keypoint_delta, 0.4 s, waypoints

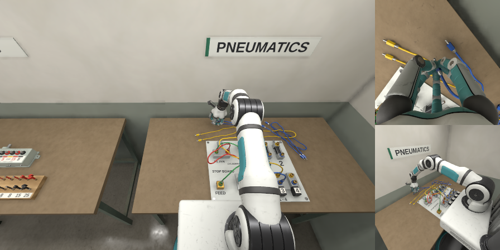R 203 860 741, -12 99 3, 97 12 -19, 9, tips 0 -8 141, 9 -2 146, 10 9 145, -11 11 144, -11 -3 145. Base. Camera 933, 0 77 64, 100 0 0

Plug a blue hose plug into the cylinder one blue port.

R491450487474497505525503495t500525478i456514447m471465450r528468457l544513449 B500500500
